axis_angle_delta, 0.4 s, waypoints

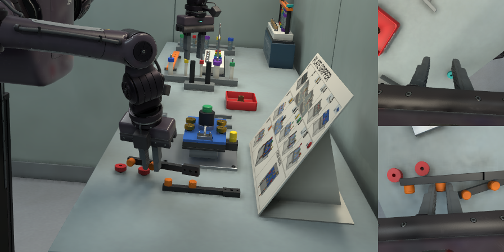R 436 -275 48, 6 34 -94, 99 -16 0, 16. L 441 303 183, 0 0 -100, -74 -67 0, 36. Base. Camera 653 -1411 525, -12 94 -32, 99 14 6

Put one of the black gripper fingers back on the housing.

right position: 0.2 -2.2 2.3; rotation: -0.70 -0.54 0.47 18.4; gripper: 0.0
left position: 0.0 0.0 0.0; rotation: -0.21 0.98 0.05 0.2
base: 0.1 0.0 0.0
